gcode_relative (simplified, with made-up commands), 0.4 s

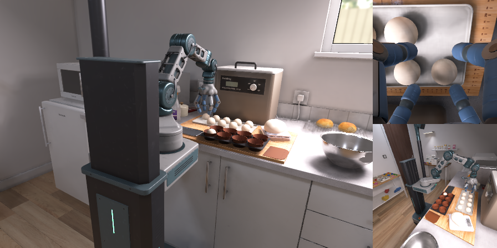R 624 63 934, -1 0 -100, 75 66 -1, 68, tips 0 -44 158, 43 0 158, 0 44 158, -43 0 158. Base. Camera -632 -446 1281, 85 43 -31, 46 -89 2

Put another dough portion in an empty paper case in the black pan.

G91 G1 X19.6 Y10.9 Z-1.0 A0.0 B0.0 C0.0 S68.3
